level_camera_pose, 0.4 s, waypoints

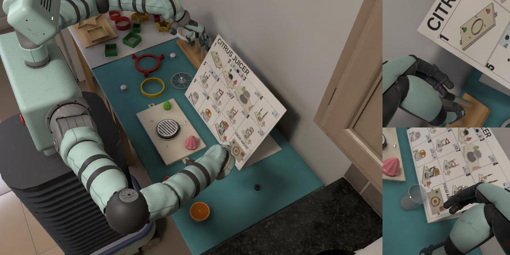R 84 1008 594, -1 100 0, 35 0 94, 65, tips 12 0 104, 17 78 106, 4 78 105. L 14 997 1136, -1 100 0, -99 -1 -15, 27, tips 13 -19 104, 18 -60 105, 4 -60 105. Base. Camera 1999, -1 81 59, 100 1 0
R521752399499600500535500594065t500500500i500500500m500500500 L503749534499600500401499485027t500500500i500500500m500500500 B500500500

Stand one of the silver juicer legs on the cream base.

Rm500501501 L517745546500600500401500485027t500499500
